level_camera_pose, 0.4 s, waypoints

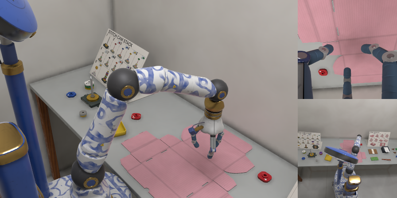R 233 789 899, 0 100 -1, -6 1 100, 65, tips 0 -41 146, 35 20 147, -35 20 147. Base. Camera 1719, 1 54 84, 100 -2 0
R558697475500600499494501600065t500500500i500500500m500500500 B500500500

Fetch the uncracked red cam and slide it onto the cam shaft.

R558697475500600499494501600064 B500413499
